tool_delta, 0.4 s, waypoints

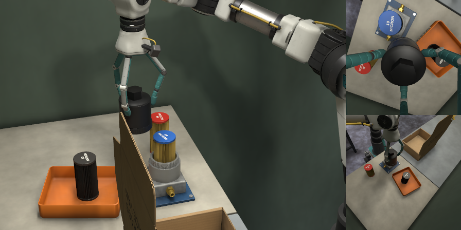R -95 676 1252, -1 100 0, -97 -1 -23, 74, tips 0 -44 198, 38 23 199, -36 22 199. Base. Camera 1739, 0 49 87, 100 0 0

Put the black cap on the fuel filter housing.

R546437495501500489485t500533493i457474486m542475486 B500500500
